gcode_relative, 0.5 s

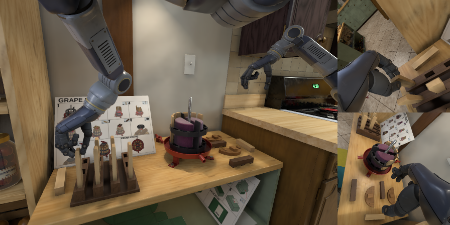R 387 -209 343, 0 0 -100, 50 87 0, 69, tips 15 4 124, 24 89 126, 6 88 125, -10 40 66, -21 39 59. L 360 497 158, 1 0 -100, -3 -100 0, 10, tips 15 -32 125, 24 -57 126, 7 -57 126, -10 -41 66, -21 -39 59. Base. Camera -131 421 383, 90 -38 -23, -38 -92 4

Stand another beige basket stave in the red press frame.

T2 G91 G1 X0.3 Y0.2 Z19.0 A0.0 B0.0 C0.0 S0.0
T2 M100 (thumb) 2.0 -16.1 -6.2
T2 M100 (index) -1.8 7.9 -3.3
T2 M100 (middle) -0.5 7.7 -3.3
T2 M100 (ring) 0.0 0.0 -4.4
T2 M100 (little) 1.5 -1.0 -4.5
